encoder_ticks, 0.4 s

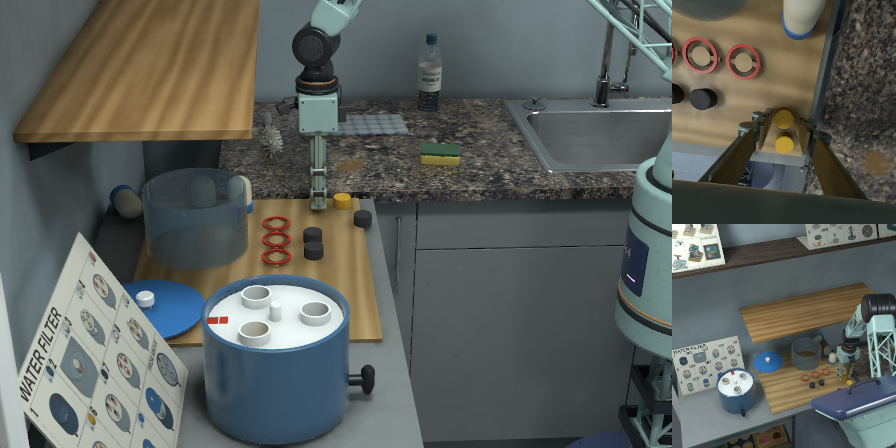R joints 17 46 104 -1 31 -17, 769 -231 37, 0 -1 -100, 0 -100 1, 46. Torso joints 216. Camera 837 1749 946, -5 -89 -45, -100 5 0
2244,2567,3228,2040,2398,1858,46,216

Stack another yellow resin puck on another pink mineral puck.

2244,2567,3228,2040,2398,1858,23,216
